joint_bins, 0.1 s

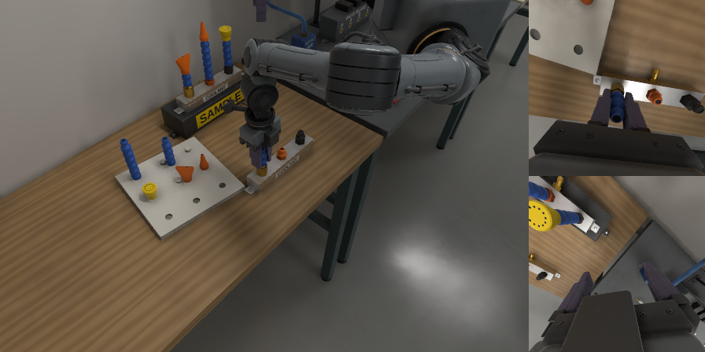R joints -20 137 39 126 -68 40 159, 380 -270 257, 0 0 -100, 0 -100 0, 94. L joints 120 36 -123 118 -66 14 -60, 425 187 85, -1 0 -100, -75 -66 0, 24. Torso joints 384. Base. Camera 489 891 804, -7 -67 -74, -99 11 -1

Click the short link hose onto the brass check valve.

128 128 128 128 128 128 128 255 128 128 128 128 128 128 128 121 128 128 128 128
